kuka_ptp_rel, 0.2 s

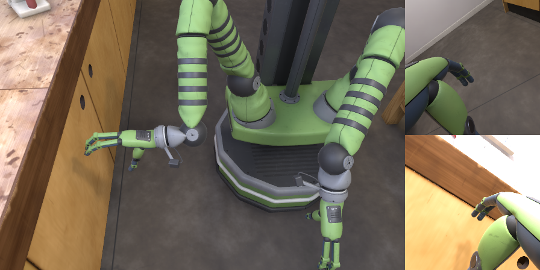R joints 38 4 13 130 63 -82 -41, 403 -672 489, 0 -71 -70, 0 -70 71, 118, tips 15 -28 140, 23 111 143, 6 111 143. L joints -55 47 -24 92 -40 32 66, 633 -118 390, 0 0 -100, -100 0 0, 118, tips 15 27 141, 23 -110 144, 6 -110 144. Torso joints 24. Camera 939 -457 1217, -64 5 -76, 7 100 1

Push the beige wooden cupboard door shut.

R: PTP_REL {A1 -0.45, A2 0.05, A3 0.24, A4 0.19, A5 0.47, A6 -0.56, A7 0.00}
